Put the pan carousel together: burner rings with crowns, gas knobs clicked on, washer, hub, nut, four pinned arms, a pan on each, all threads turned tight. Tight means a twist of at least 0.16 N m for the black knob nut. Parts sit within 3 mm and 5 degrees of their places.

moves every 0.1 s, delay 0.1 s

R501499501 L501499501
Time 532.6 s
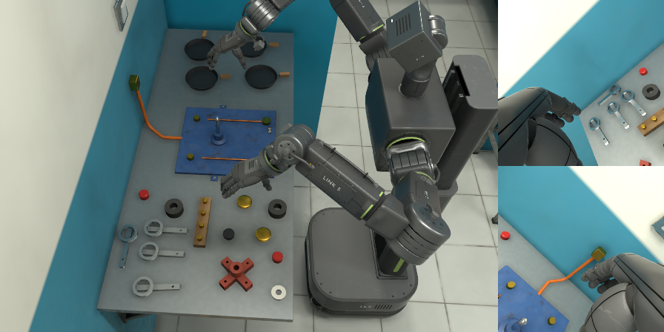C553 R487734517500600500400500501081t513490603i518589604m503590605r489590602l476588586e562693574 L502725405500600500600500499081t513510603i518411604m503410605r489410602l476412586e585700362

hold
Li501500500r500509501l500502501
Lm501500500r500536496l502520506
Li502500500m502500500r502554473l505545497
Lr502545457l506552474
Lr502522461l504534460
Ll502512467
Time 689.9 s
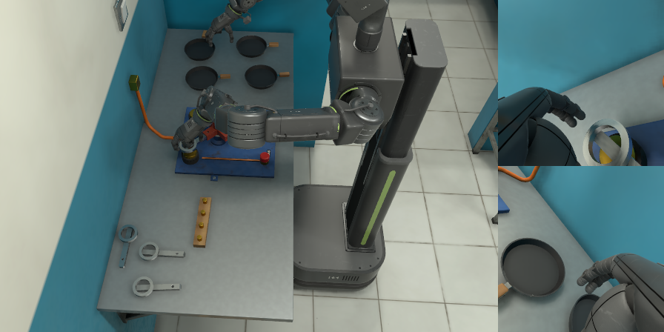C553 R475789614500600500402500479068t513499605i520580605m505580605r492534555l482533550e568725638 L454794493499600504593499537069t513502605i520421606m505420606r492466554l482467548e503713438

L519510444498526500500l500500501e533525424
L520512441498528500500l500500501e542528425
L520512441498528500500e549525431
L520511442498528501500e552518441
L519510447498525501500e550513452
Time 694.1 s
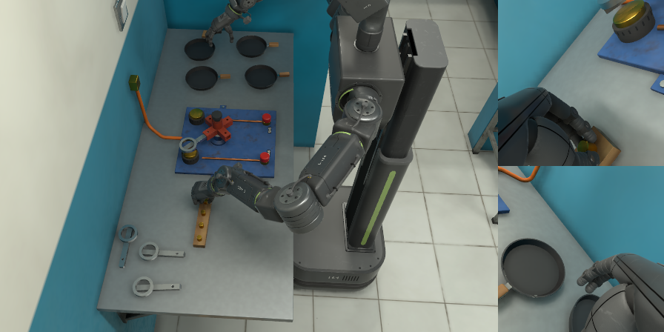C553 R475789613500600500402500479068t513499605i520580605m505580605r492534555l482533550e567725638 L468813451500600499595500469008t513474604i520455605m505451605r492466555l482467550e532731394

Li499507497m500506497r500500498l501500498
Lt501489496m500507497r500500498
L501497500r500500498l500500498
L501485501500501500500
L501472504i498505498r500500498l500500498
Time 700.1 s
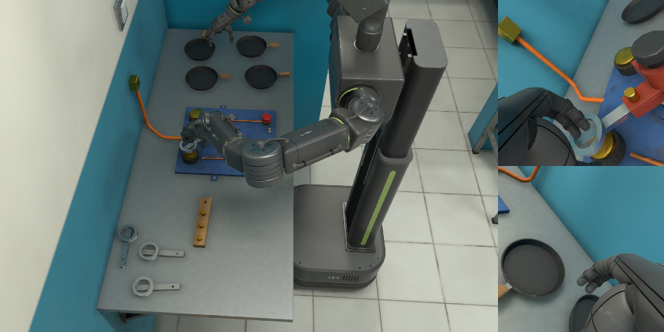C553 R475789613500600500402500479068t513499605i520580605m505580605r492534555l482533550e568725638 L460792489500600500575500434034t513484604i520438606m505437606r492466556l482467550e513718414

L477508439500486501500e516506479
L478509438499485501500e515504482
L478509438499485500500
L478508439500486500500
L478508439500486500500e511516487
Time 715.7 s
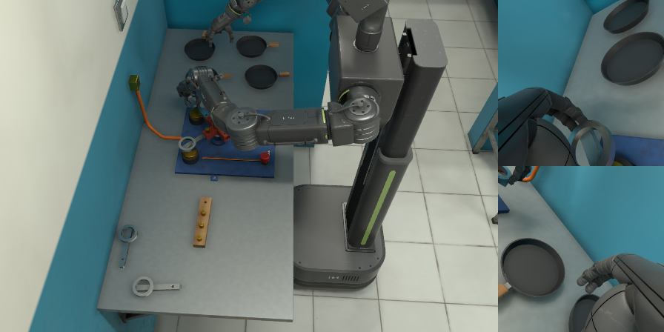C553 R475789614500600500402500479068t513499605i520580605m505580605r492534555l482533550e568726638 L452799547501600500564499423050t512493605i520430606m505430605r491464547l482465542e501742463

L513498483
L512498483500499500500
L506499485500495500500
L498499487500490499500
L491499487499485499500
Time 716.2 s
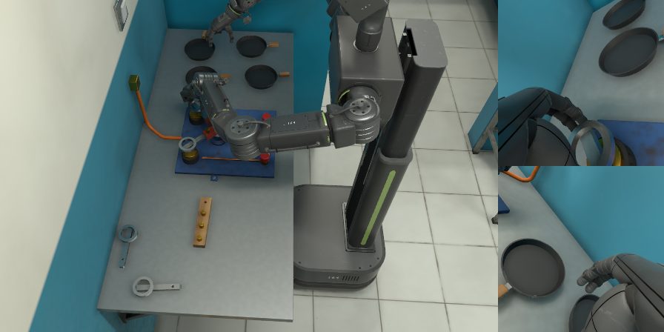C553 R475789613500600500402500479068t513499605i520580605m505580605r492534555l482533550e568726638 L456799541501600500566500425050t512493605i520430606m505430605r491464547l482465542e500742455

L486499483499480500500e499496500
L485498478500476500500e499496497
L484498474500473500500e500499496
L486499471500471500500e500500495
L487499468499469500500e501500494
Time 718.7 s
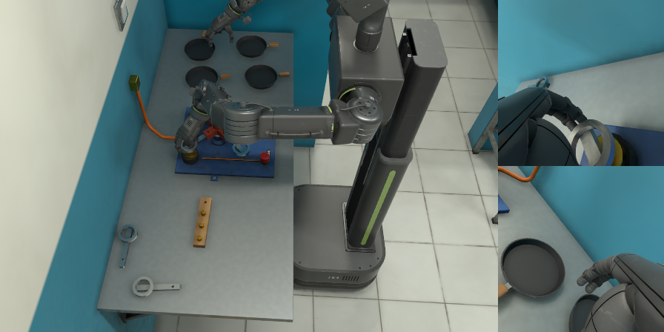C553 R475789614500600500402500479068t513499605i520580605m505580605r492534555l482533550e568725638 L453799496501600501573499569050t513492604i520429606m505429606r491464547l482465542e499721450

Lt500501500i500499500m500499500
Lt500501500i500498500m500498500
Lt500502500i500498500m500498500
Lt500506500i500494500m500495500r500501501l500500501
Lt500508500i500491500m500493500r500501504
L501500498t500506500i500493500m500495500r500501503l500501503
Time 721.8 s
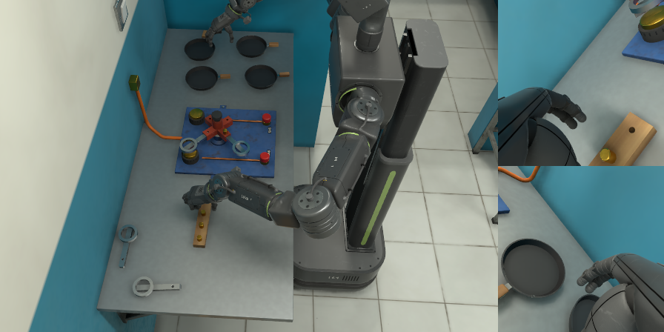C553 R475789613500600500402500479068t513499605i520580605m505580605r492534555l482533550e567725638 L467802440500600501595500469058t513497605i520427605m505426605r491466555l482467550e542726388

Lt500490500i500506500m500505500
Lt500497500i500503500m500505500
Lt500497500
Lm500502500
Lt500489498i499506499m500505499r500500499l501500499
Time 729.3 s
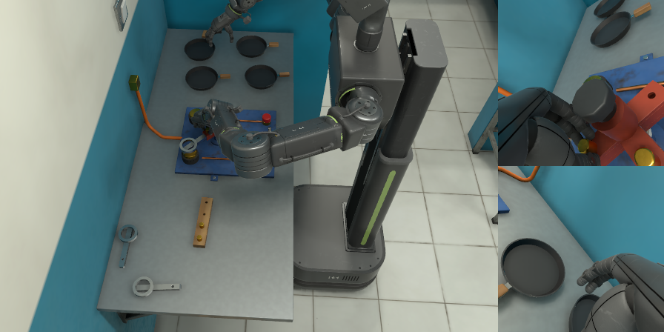C553 R475789614500600500402500479068t513499605i520580605m505580605r492534555l482533550e567725638 L468797510500600500563500422016t513477605i520449605m505447606r491464548l482465543e505724427

Li499493500m500494500r500500504l500501502
Li500501501m500501501r500500503l500500501
Lr500500502l500500501
L501493498m500503500
L500482496500501500500r500500502l500500501e502485498
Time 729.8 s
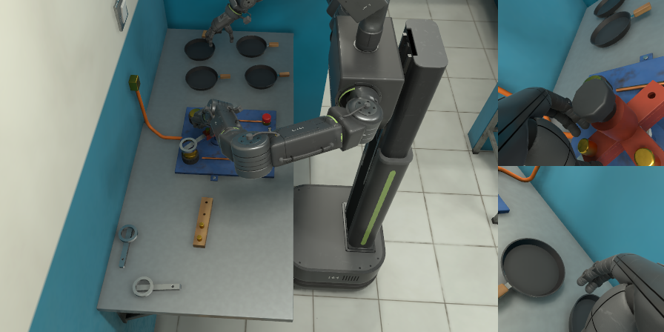C553 R475789614500600500402500479068t513499605i520580605m505580605r492534555l482533550e567725638 L468797510500600500563500422036t513484605i520436606m505436606r491465553l482467547e505724427

L496477487500504501500l500500501
L491482474499510502500l500500501
L486491461498515503500r500500501l500500501
L481500450498519504500l501500501
L478505444498521504500r500501501
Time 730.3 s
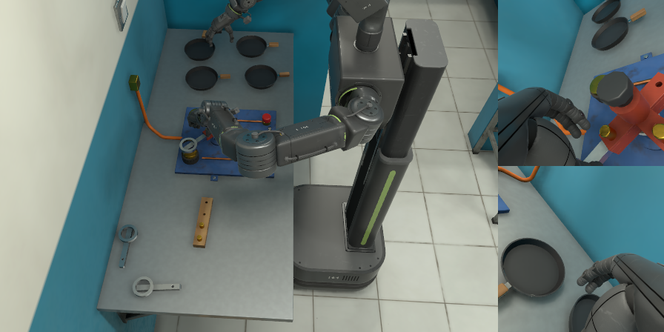C553 R475789614500600500402500479068t513499605i520580605m505580605r492534555l482533550e568725638 L465791503498600499554500416034t513484605i520437606m505437605r491466555l482467548e508718421

L477508442498522504500l501500501
L478511443498522505500
L479517444498522505500
L479521444499522505500e506529493
L479523445499522505500
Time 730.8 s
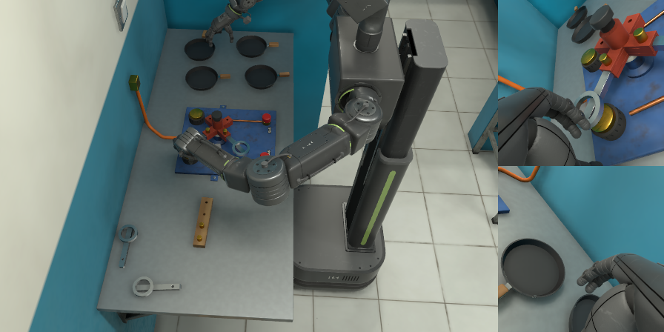C553 R475789613500600500402500479068t513499605i520580605m505580605r492534555l482533550e568725638 L454795478491600498525500403034t513484605i520437606m505437605r492466556l482467550e515729410

L481522451500520505500
L485518460499516504500
L490513472499511503500
L495506485
hold
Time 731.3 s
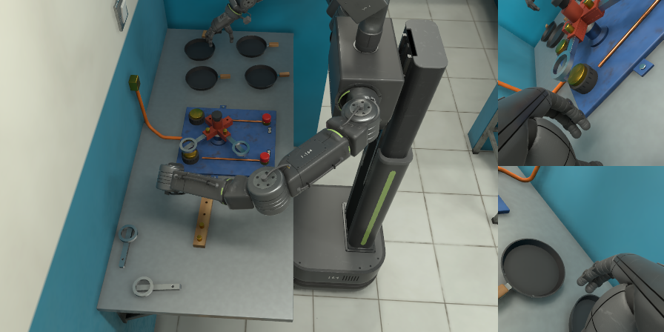C553 R475789613500600500402500479068t513499605i520580605m505580605r492534555l482533550e568726638 L446804458485599501497501400034t513484605i520437606m505437605r492466556l482467550e516739411

L501500499
hold
hold
B502503500
B509510500
B519521500
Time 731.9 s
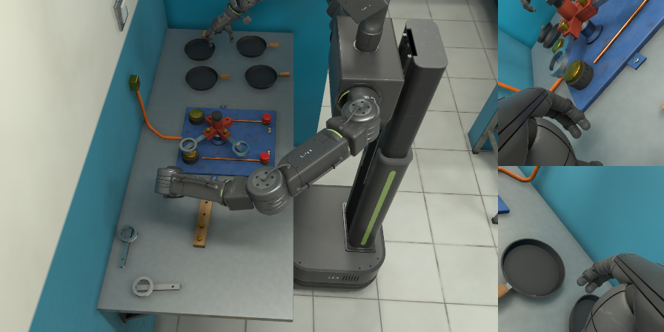C553 R475789613500600500402499479068t513499605i520580605m505580605r492534555l482533550e567726638 L445804456484599500496500400034t513484605i520437606m505437605r492466556l482467550e515739411

B528531500
B535538499
B539542499
B539544500
B537542500
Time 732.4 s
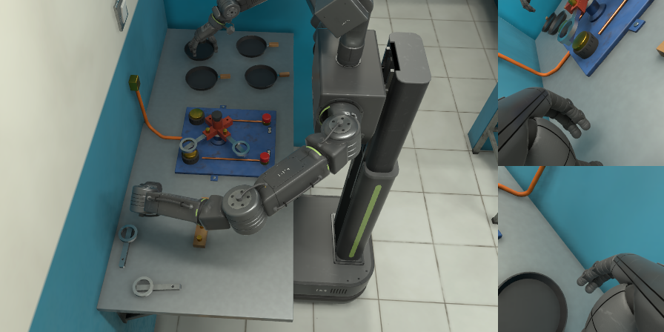C553 R458789597500600500402500479068t513499605i520580605m505580605r492534555l482533550e551725622 L428805440484599501496500400034t513484605i520437606m505437605r492466556l482467550e499740395

B533536499
B526528500
B517519500
B507509500
hold
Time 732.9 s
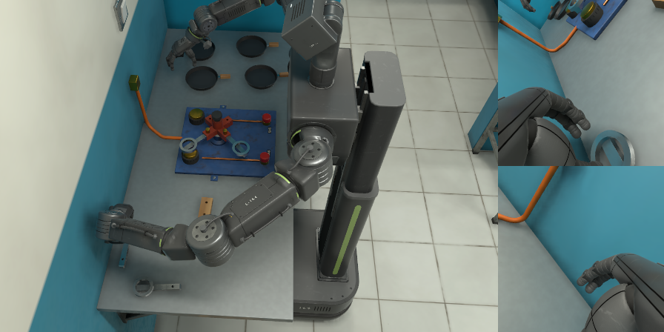C553 R441789579500600500402500479068t513499605i520580605m505580605r492534555l482533550e535726605 L411805422484599501496500400034t513484605i520437606m505437605r492466556l482467550e482739377

hold
hold
hold
hold
hold
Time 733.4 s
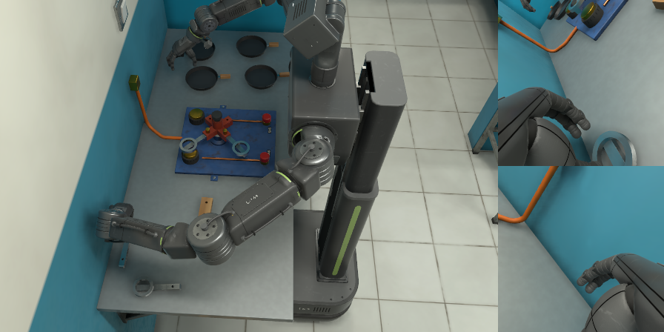C553 R442789580500600500402500479068t513499605i520580605m505580605r492534555l482533550e534726604 L412804423484599500495500400034t513484605i520437606m505437605r492466556l482467550e482739377

hold
hold
hold
hold
L500502499t500502500i500499500m500498500
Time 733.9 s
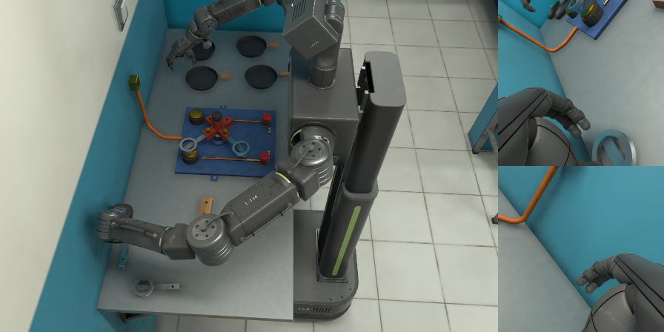C553 R442789580500600500402500479068t513499605i520580605m505580605r492534555l482533550e534726604 L412804423484599501495500400034t513484605i520437606m505437605r492466556l482467550e482739377

L500504499t500507500i500493500m500493500
L500510499t500513500i500487500m500487500
L500515499t500517500i500483500m500483500
L500520499
L500521499
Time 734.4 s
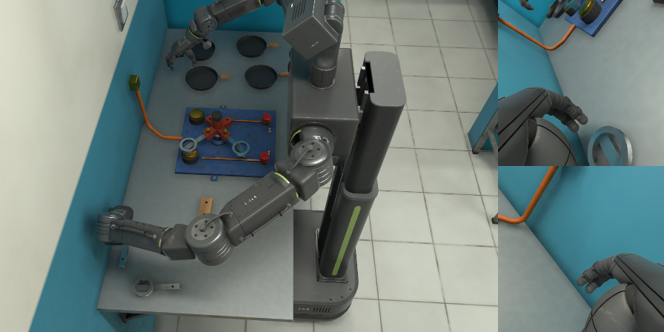C553 R442789580500600500402500479068t513499605i520580605m505580605r492534555l482533550e534726604 L411808423484599501495500400058t512496605i520425606m505425606r492466556l482467550e481741378

L500518500
L501514499500500500500
L502509500
hold
L501500500
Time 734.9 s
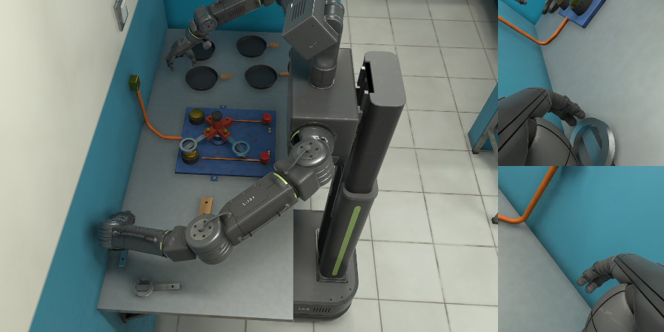C553 R442789580500600500402500479068t513499605i520580605m505580605r492534555l482533550e534726604 L411815423485599501495500400072t512503605i520419606m505418606r492466556l482467550e481746381

hold
Lt501499500
Lt501497500i500501500m500502500
Lt500492500i500507500m500508500
Lt500487500i500510499m500511499
Lt500487500i500510499m500512499
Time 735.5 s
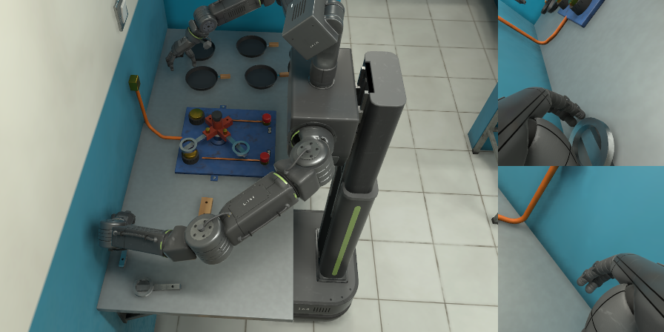C553 R442789580500600500402500479068t513499605i520580605m505580605r492534555l482533550e534726604 L411816423484599500495500400070t512503604i520421606m505421606r492466556l482467550e480746381

Lt501487500i500510500m500505500
Lt501494500i499500500m500499500
Li499502500m500502500
Lt502485500i499507500m500508499r500500498l500500499
Lt503475497i499514499m500513498l500500498
Lt503471495i499516498m500514497r500500497
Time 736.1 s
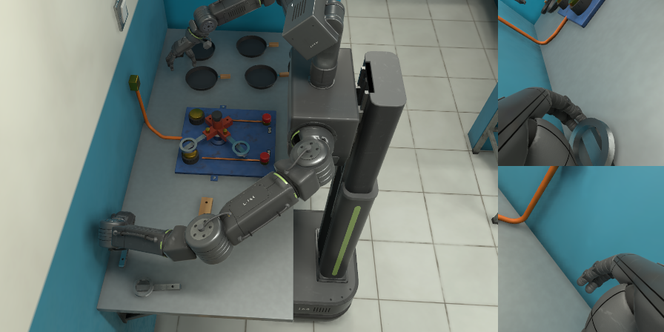C553 R442789580500600500402500479068t513499605i520580605m505580605r492534555l482533550e534726604 L411815423484599500495500400052t511493604i520429605m505429605r492466555l482467549e480746381

L501499500t503471495m500514497l501500498
L502489502501499500500i499515498r500500498l501500498
L504478506501497500500r500500498
L508473519500493500500i498515498r500500498l500500498e503480489
L514473533500489500500e502477490
L518476546500485500500r500500498l500500498e500475494
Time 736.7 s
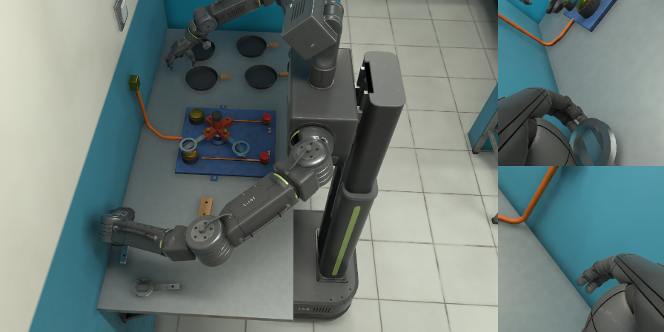C553 R442789580500600500402500479068t513499605i520580605m505580605r492534555l482533550e534726604 L412810425485599500499500400050t512493605i521430605m505430605r492467551l483467546e481742378

L521477553500482500500e497473499
L522479556500481500500e490469508
Re498500500 L522479557500481500500r500499498l500499499
L522478557500481500500e482461527
L522477557500480499500
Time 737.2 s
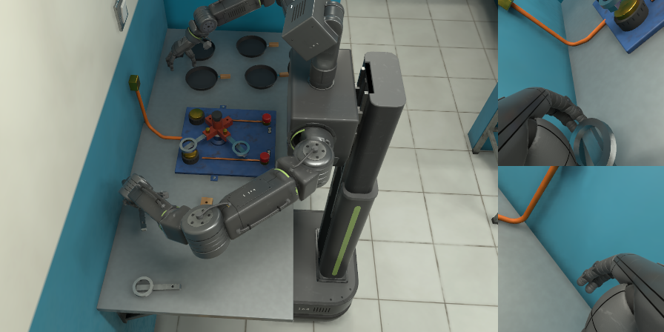C553 R442789580500600500402500479068t513499605i520580605m505580605r492534555l482533550e534726604 L420801448485599495525499403050t512493605i520430605m505430605r492467549l482467544e479728379

L523479557501480499500
L522479556501480500500
L521479556501480500500
L520479554500481500500
L518481547500483500500
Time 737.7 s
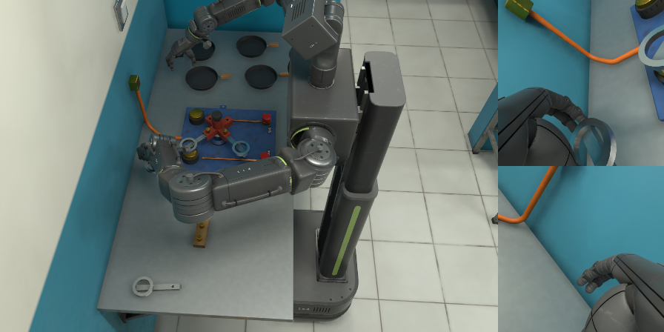C553 R442789580500600500402500479068t513499605i520580605m505580605r492534555l482533550e534726604 L429792473487599490552498415050t512493605i520430605m505430605r492466548l482466543e472717394

L515485537500487500500
L510491521501492500500
L505495508
Lt501471494r500499499l500499499e499497505
hold
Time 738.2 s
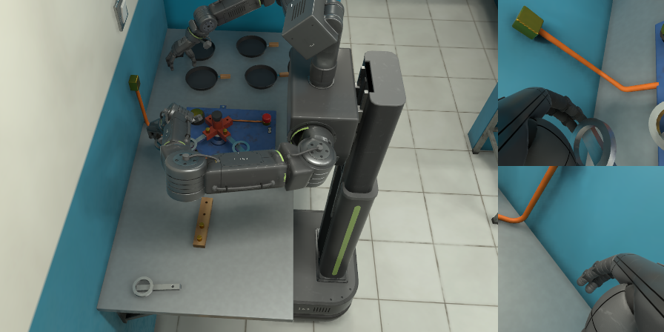C553 R442789580500600500402500479068t513499605i520580605m505580605r492534555l482533550e534726604 L435786488489599488567498426050t512493605i520430605m505430605r492466548l482466543e468717406

hold
hold
B500499500
Li499515498r499499500 B496493500
B488482500
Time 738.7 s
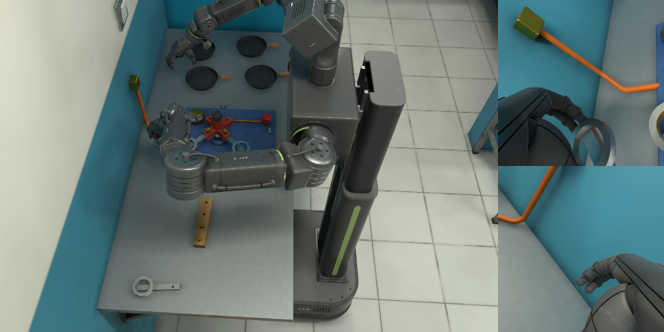C553 R442789580500600500402500479068t513499605i520580605m505580605r492534555l482533550e534725604 L434786488489599489567499426050t512493604i520430605m505430605r492465547l482465543e468716406

L503498501499500500500 B480469500
B474459500
L504497505 B471453499
B470452499
B472456500
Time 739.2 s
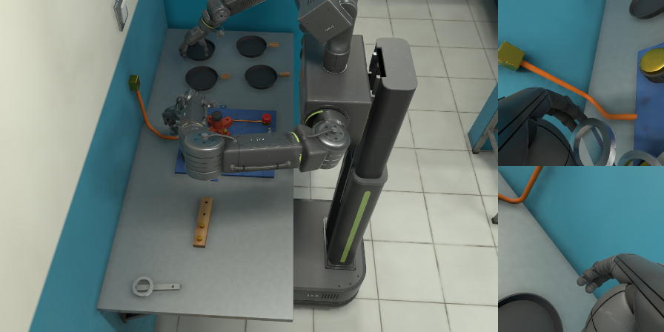C553 R454789597499600500402499479068t513499605i520580605m505580605r492534555l482533550e547726621 L447786505489599488567498426050t511493604i521430605m505430605r491464547l482465542e480715423

B476463500
B483473500
B491485500
hold
hold
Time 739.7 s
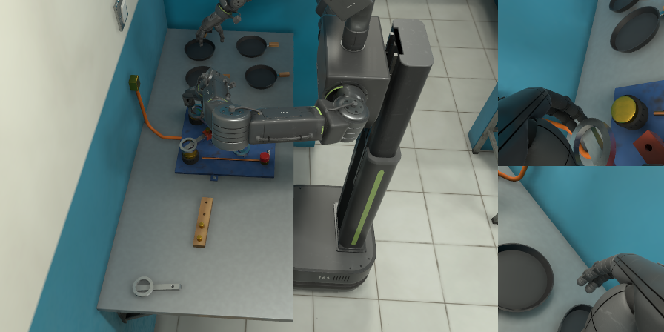C553 R466789615499600499402499479068t513499605i520580605m505580605r492534555l482533550e558725638 L459786523489599488567498426050t511493604i521430605m505430605r491464547l482465542e492716440

hold
hold
hold
hold
hold
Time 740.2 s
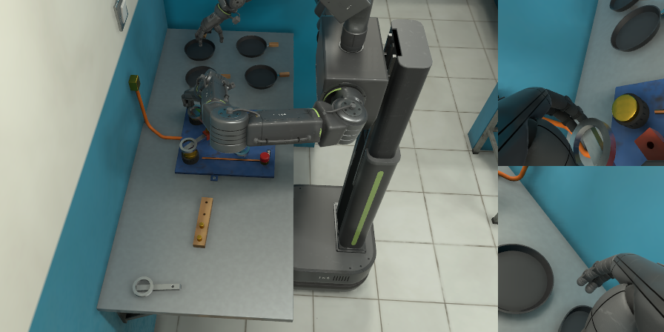C553 R466789614500600500402500479068t513499605i520580605m505580605r492534555l482533550e558725638 L458786522489599488567498426050t511493604i521430605m505430605r491464547l482465542e492715440

hold
L489501505
L478503515500501500500
L469506527
L467509536500502500500
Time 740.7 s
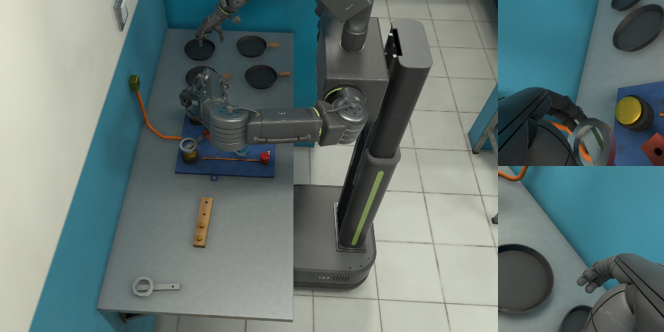C553 R466789614500600500402500479068t513499605i520580605m505580605r492534555l482533550e558725638 L455787525490599488567498425050t511493604i521430605m505430605r491464547l482465542e491717443

L475511545e495518552
L485511550501502500500e499517553
L498509550e502515551
L506509544e503519542
L509512528501501501500e503523525
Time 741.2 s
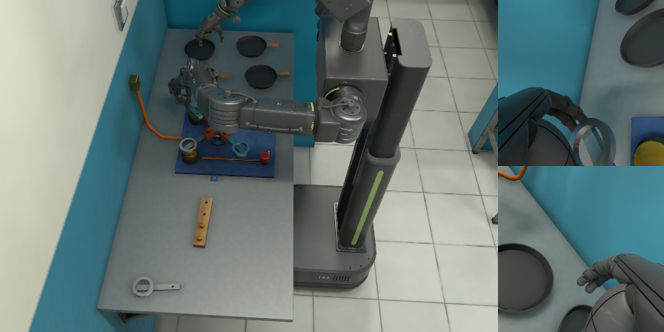C553 R466789614500600500402500479068t513499605i520580605m505580605r492534555l482533550e558726638 L445793544491599488565497424050t511493604i521430605m505430605r491464547l482465542e489723464

L508517511
L507514497
L508508492
L509502490
L509499490
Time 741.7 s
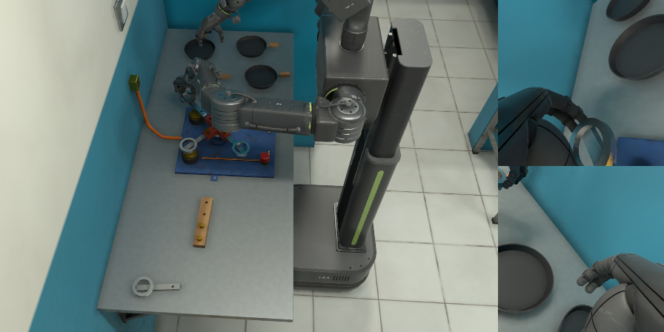C553 R466789614500600500402500479068t513499605i520580605m505580605r492534555l482533550e558725638 L448798550490599489564498423050t511493604i521430605m505430605r491464547l482465542e490730469

L509498491
L508498491
L506499493
hold
hold
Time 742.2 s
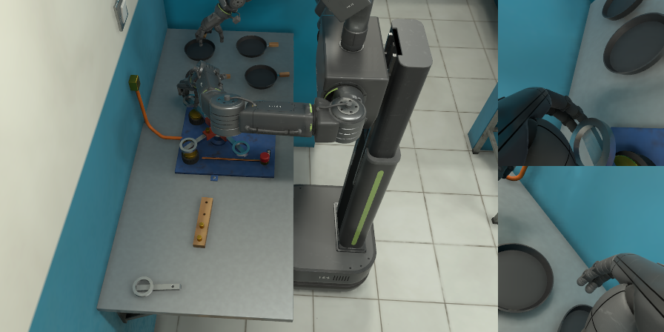C553 R466789614500600500402500479068t513499605i520580605m505580605r492534555l482533550e558725638 L451799547490599489564498423050t511493604i521430605m505430605r491464547l482465542e489729464

hold
hold
L506498494
L511498488
L514498483
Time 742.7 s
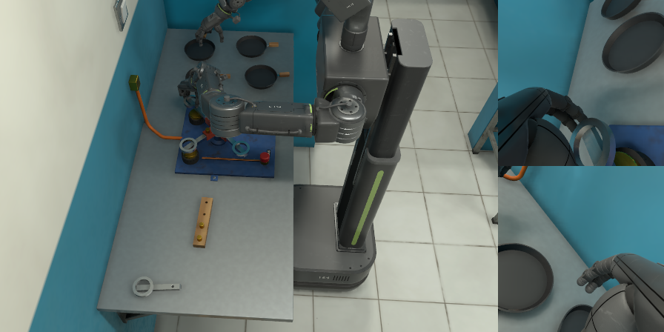C553 R466789614500600500402500479068t513499605i520580605m505580605r492534555l482533550e558725638 L452799545490599489564498423050t511493604i521430605m505430605r491464547l482465542e489729463

L513499483500499500500
L506499485500495500500
L498499488500490500500
L491499487500485500500e500498500
L487499483500481500500
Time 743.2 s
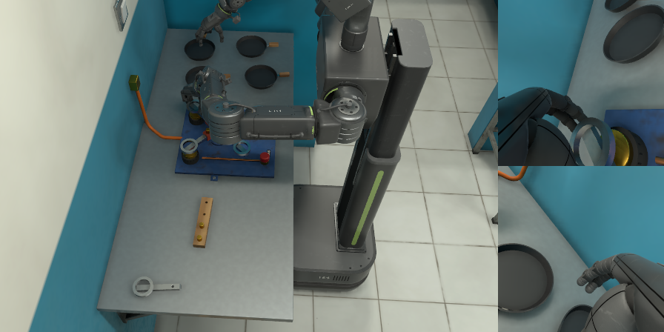C553 R466789614500600500402500479068t513499605i520580605m505580605r492534555l482533550e558725638 L454799539490599489570499428050t511492604i521430605m505430605r491464547l482465542e489729457

L485499478500477500500
L485499474499474500500
L486499471499471500500
L488499469500469500500
L491499467500468500500t502473495i497517498e500501497
